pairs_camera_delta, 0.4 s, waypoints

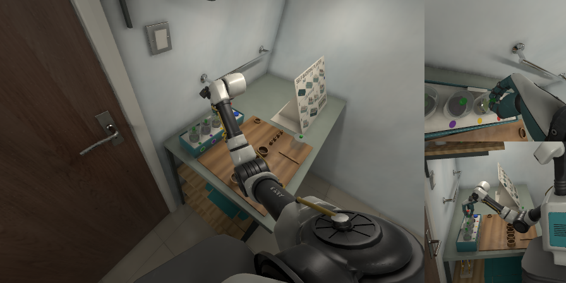R 20 -141 770, -3 64 77, -31 -74 60, 5, tips 15 37 124, 24 56 125, 6 58 125, -10 43 56, -22 41 51. Base. Head -28 45. Camera 623, 2 -67 -74

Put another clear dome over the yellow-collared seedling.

position x=+0 y=+6 z=+7 rotation rx=+0.1 ry=+0.0 rz=+0.0 grip=-5 thumb thumb_x=+1 thumb_y=+12 thumb_z=-4 index index_x=-1 index_y=-7 index_z=-2 middle middle_x=+0 middle_y=-7 middle_z=-3 ring ring_x=+0 ring_y=+0 ring_z=+0 little little_x=+1 little_y=-1 little_z=+0 | base forward=+0 left=+0 turn_left=+0.0
